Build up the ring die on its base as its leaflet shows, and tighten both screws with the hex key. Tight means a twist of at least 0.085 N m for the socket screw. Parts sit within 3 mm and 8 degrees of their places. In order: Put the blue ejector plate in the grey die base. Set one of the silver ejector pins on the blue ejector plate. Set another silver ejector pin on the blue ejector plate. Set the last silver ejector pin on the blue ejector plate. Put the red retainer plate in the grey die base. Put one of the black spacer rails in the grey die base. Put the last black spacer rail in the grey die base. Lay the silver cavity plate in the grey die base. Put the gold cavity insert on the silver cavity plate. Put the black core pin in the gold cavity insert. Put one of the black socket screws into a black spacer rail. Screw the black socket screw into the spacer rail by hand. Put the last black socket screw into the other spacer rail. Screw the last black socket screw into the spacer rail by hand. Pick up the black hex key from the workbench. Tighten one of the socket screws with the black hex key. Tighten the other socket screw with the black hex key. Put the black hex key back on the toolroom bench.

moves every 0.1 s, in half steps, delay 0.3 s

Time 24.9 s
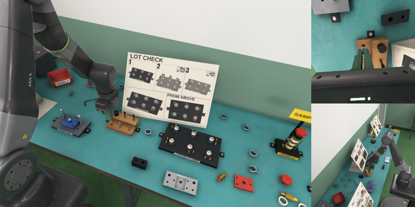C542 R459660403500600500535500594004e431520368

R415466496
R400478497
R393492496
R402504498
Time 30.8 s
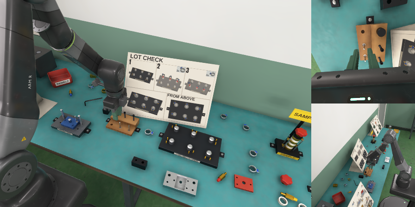C542 R469657399499600500535500594021e436518364

hold
hold
R497512499
R497522499
R499524498
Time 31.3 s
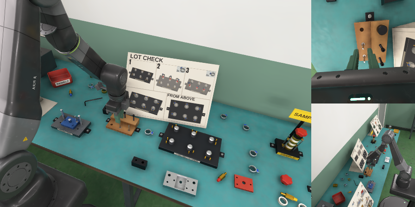C542 R471660399500600500535500594021e438521367

R499520498
R499520498
R499518498
hold
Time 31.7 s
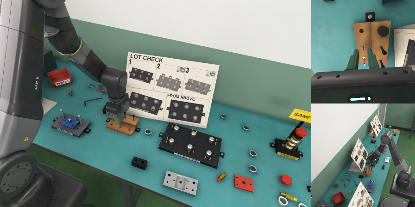C542 R470664399500600500535500594021e440523370

R499502498
hold
R499500498500500500479
hold
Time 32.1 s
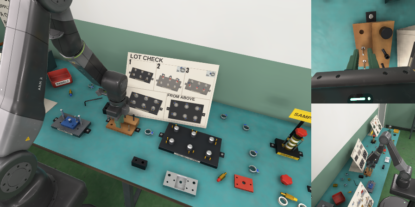C542 R470668399500600500535500594021e441526373

R499498498
hold
hold
hold
hold
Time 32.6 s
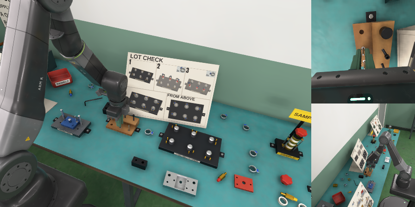C542 R470668399500600500535500594004e441526373

hold
R499476498
R497452499
R489440496
R480440496
R467444497
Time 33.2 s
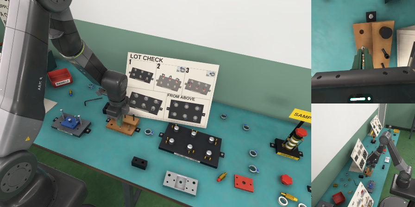C542 R470666399500600500535500594004e440524372

R451450496
R425460493
R402470491
R388482491
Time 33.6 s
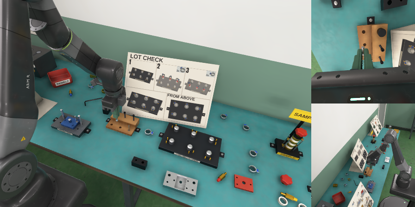C542 R466654399500600500535500594004e434517361

R382492492501500502500
R381498491
R388502491
R411512493
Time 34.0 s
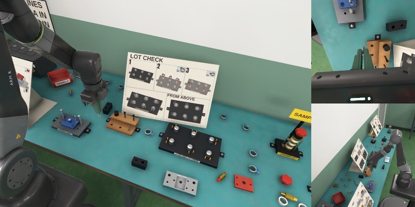C542 R447647397501600500535500594004e421511353

R436524494
R464540496
R487550500
R498550501
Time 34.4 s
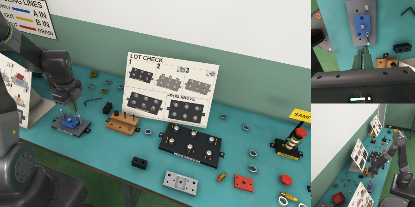C542 R423648396501600500535500594004e410510350

R502542499
R501528497
R501514497
hold
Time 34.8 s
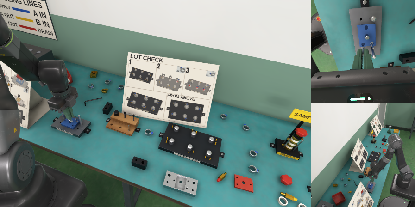C542 R419658396500600500535500594004e407514360

hold
hold
R499500498
R499502498
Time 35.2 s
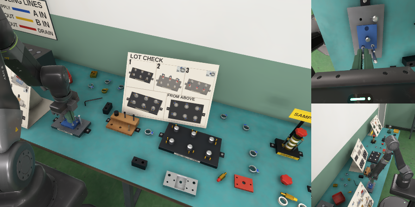C542 R419662396500600500535500594004e407517365

R500504500
R500504500
R500504500
R501504497
R501504497
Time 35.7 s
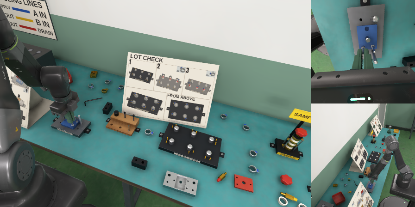C542 R419662396500600500535500594004e406517365

hold
R499502498
R500504500
hold
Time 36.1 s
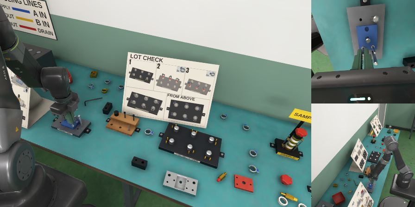C542 R419663396500600500535500594004e406518367

hold
hold
R501500497500500500511
hold
hold
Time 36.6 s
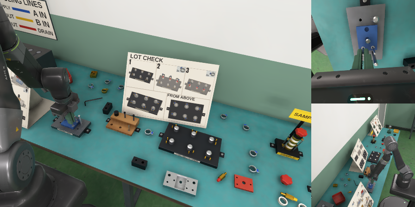C542 R418664396500600500535500594004e406518367

hold
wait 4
R499476498
R504456498
R519456497
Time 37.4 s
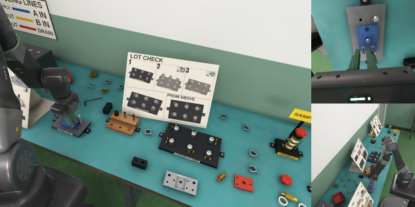C542 R419664396500600500535500594015e406518367

R538466499500500500506
R563474500
R587482499
R606492498
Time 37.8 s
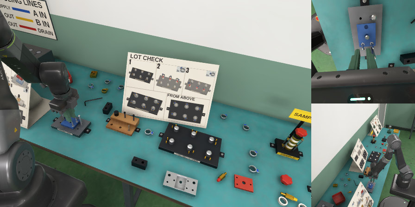C542 R420657396500600500535500594015e408514360

R618498499
R623500499
R624500498
R622502497
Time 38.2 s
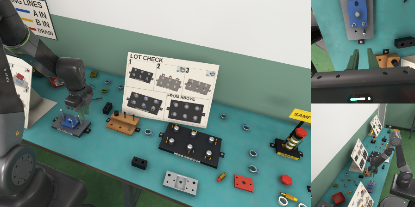C542 R438653396499600500535500594021e418513357

R615506498
R597514498
R573524499
R539530498
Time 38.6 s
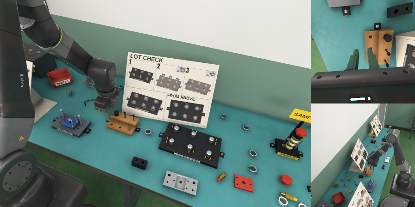C542 R464653395499600500535500594021e433515359

R515530499
R502518499
R499506498
hold
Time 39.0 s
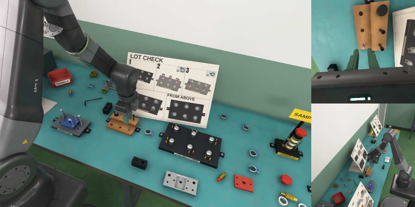C542 R480658395499600500535501594021e444521364

hold
R497510499
R497520499
R499524498
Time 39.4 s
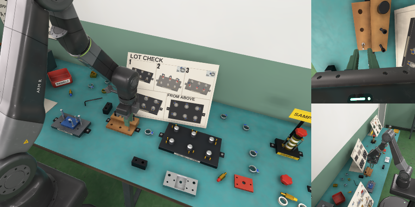C542 R481661395500600500535500594021e445522365

R499522498
R499520498
R499518498
R499510498
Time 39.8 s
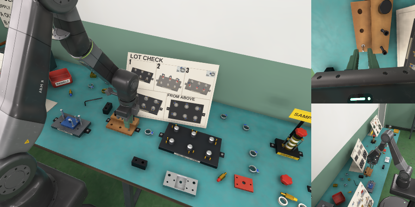C542 R481664395500600500535500594021e446524368

hold
hold
R499498498500500500479
hold
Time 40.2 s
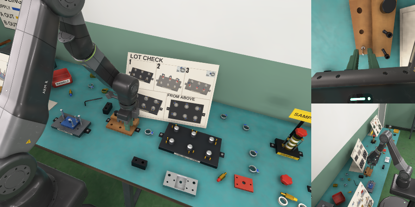C542 R481668395500600500535500594021e448527371

hold
hold
hold
hold
hold
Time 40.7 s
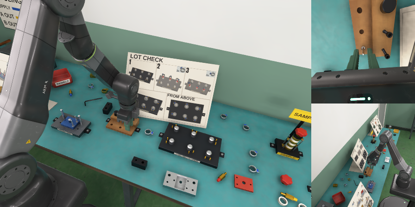C542 R481668395500600500535500594011e448526371

hold
R497474499
R496450500
R487436500
R479438502
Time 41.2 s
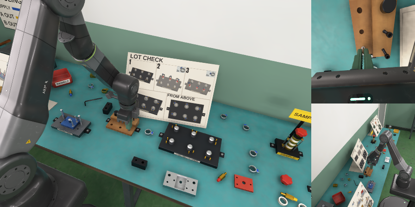C542 R481668395500600500535501594004e448527371

R462442504
R442450505
R411462507
R388476509
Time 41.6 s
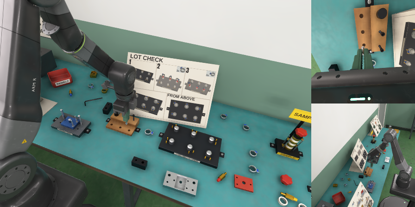C542 R478654396500600500535500594004e441519362

R378486512
R374492512
R372496513
R372496513
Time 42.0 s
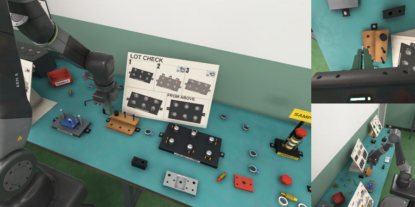C542 R457647398501600500535500594004e429513355

R374498512501498502500
R378502512
R395510510
R419522507
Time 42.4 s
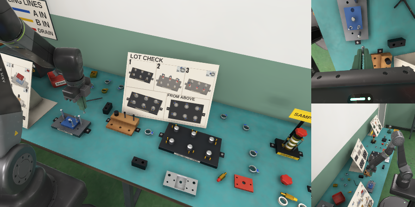C542 R430646401501600500534500594004e415511353

R454536506
R481548503
R496552500
R501548497
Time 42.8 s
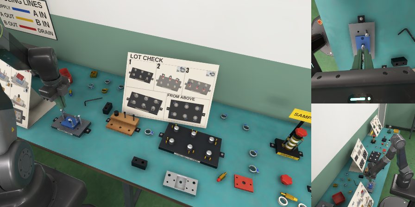C542 R409650403501600500534500594004e404512354

R502532499
R502516499
hold
hold
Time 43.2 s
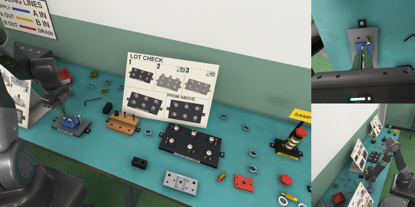C542 R408660403500600500534500594004e401517364

hold
hold
hold
R502500499
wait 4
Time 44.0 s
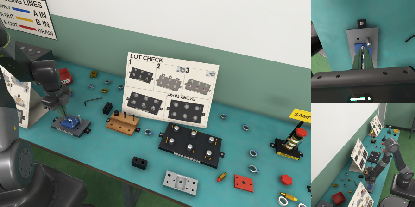C542 R408662403500600500534500594004e400518367

R500502500
R500504500
R502504499
R501504497
R501504497
R501504497
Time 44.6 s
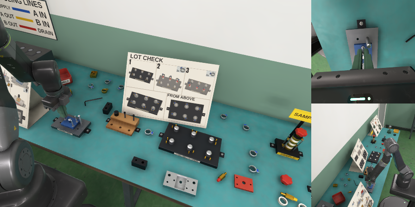C542 R408662404500600500534500594004e400519367

R501504497
hold
R500502500
hold
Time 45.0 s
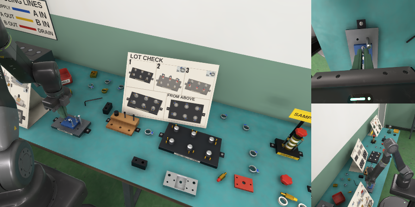C542 R408663403500600500534500594004e400519368

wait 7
R501500497500500500511
hold
hold
hold
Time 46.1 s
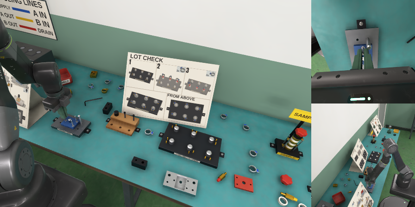C542 R408664403500600500534500594004e400520369

hold
hold
R502474499
R504452498
R518450491
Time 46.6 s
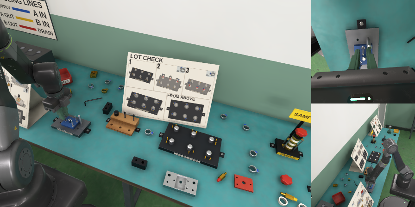C542 R408664403500600500534500594015e400520369

R536458486500500500540
R559468479500500500540
R581480470500498500540
R601490465500498500540
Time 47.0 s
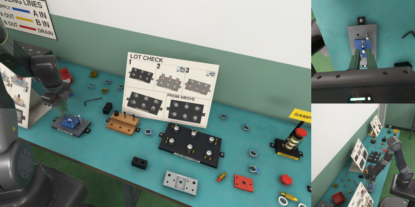C542 R411655402500600500534500594015e402515362

R612496459500500500540
R616498459500500500535
R618500458499498498500
R618500458
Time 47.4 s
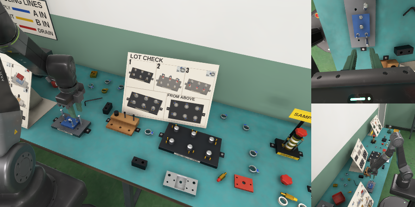C542 R429651396499600500533500594042e412512355

R618500458501498497500
R618500458
R618500458499498498500
R617500457
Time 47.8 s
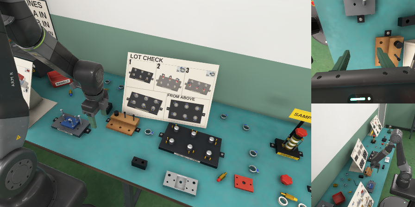C542 R455651387499600500532500595066e425511353

R618500458
R616500459
R616500459499498498500
R618500458
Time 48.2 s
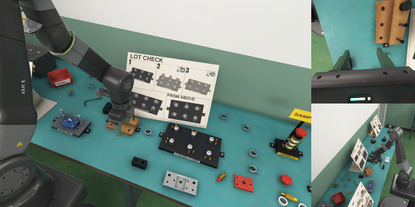C542 R480651378499600500531500595066e439513351

R618500458499498498500
R616500459
R616500459
R616500459499498498500
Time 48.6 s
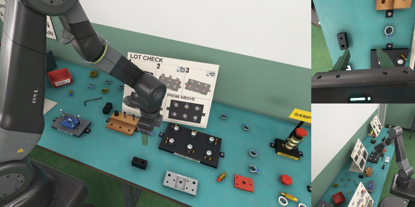C542 R506651369499600500531500595066e454517348

R616500459
R616500459
R614498460501498497500
R613498458
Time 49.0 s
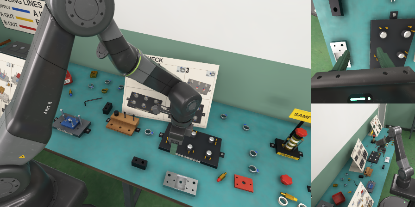C542 R532651360499600500529500596066e469524345

R613498458
R613500458499498498500
R612500459
R610504460
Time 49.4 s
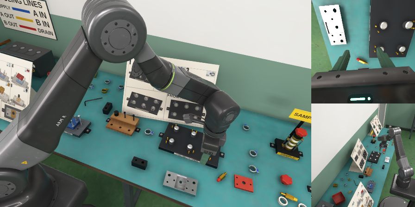C542 R557651351499600501528500596066e484534341

R606512462
R585530468
R561546478499498498500
R534558487
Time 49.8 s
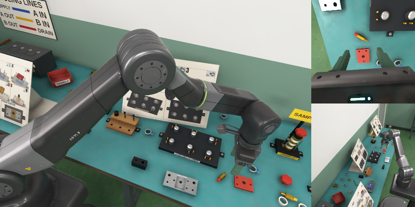C542 R582652342499600500527500596066e498548337

R515564495
R504558498
R499546498
R497524499
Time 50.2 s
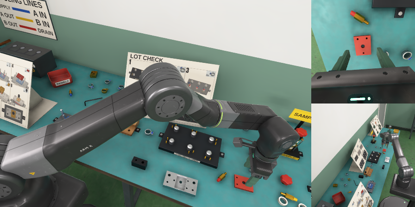C542 R594664338499600500527501596066e509565335

R497506499
hold
hold
hold
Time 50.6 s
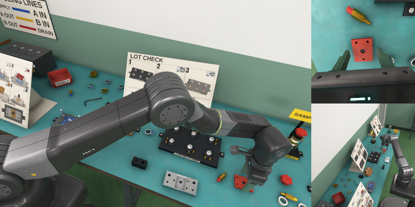C542 R595672338500600500527500596066e512571335

hold
R496496500
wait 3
R496500497
R498504496
